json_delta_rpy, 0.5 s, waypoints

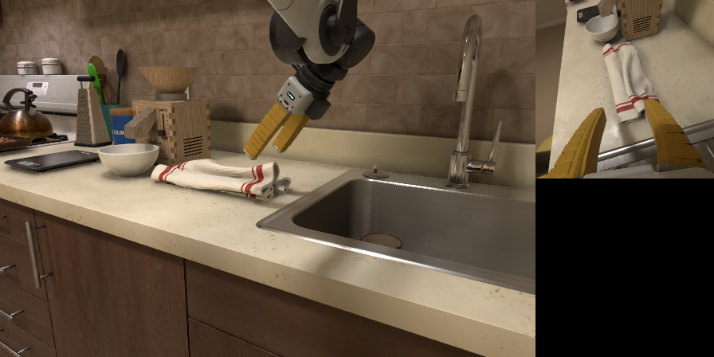R 498 554 1015, -39 50 -78, 78 63 1, 71. Camera 330 -176 1152, 22 94 -25, 97 -23 0

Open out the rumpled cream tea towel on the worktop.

{"arm": {"position": {"x": -118.3, "y": 80.1, "z": -39.7}, "rotation": {"roll": -24.3, "pitch": -18.0, "yaw": 9.1}, "grip": 0.60}}
